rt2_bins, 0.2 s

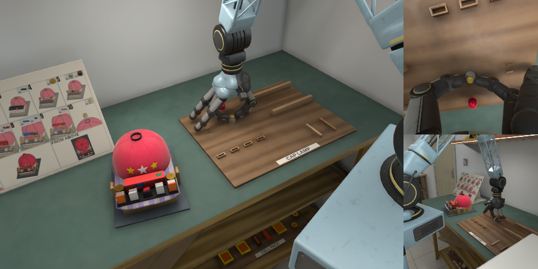R 619 -157 23, 0 0 -100, 53 85 0, 16, tips 0 -21 158, 30 122 160, 0 18 160, -30 124 157. Camera 77 481 656, 56 -52 -64, -71 -70 -6

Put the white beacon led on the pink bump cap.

0 128 128 134 128 128 128 255 128 129 127 128 125 131 128 127 127 128 124 131
